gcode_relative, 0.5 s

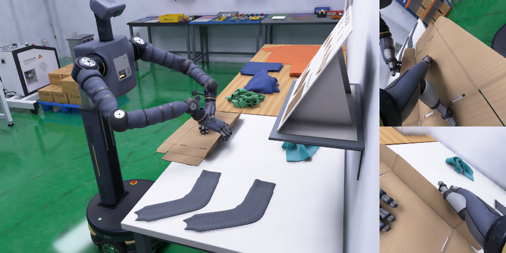R 636 -79 835, -5 20 -98, 97 24 0, 0, tips 64 95 80, 23 81 106, 5 84 111, -14 78 106, -32 69 91. L 529 102 794, 16 3 -99, 5 100 3, 96, tips 16 37 105, 14 -137 96, 1 -148 104, -16 -139 104, -39 -123 85. Base. Camera 1114 -1431 1575, -37 82 -42, 92 38 -8

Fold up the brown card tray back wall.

T1 G91 G1 X-25.1 Y1.1 Z3.7
T1 M100 (index) -0.1 -0.7 -1.0
